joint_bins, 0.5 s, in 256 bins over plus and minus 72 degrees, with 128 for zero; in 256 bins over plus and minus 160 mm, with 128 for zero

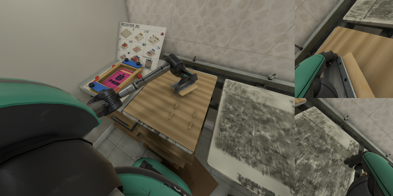R joints 6 40 21 130 42 -92 13, 427 -346 951, 5 -3 -100, 100 -3 5, 96, tips 15 -12 123, 21 106 124, 4 106 125, -13 107 122, -28 104 102. L joints 47 28 -38 92 38 -73 11, 580 129 846, -1 -1 -100, -91 41 0, 96, tips 15 25 116, 21 -119 115, 4 -119 118, -12 -119 114, -28 -111 98. Torso joints 229. Base. Head 33 44. Camera 109 65 1278, 51 38 -77, 54 -84 -6

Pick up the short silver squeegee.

128 128 128 128 128 128 128 255 128 128 128 128 128 128 128 128 128 128 128 128 128 128 128 130 119 126 125 92 109 180 255 128 130 127 129 129 129 128 128 128 128 129 129 128 128 128 128 128 128 128 128 128
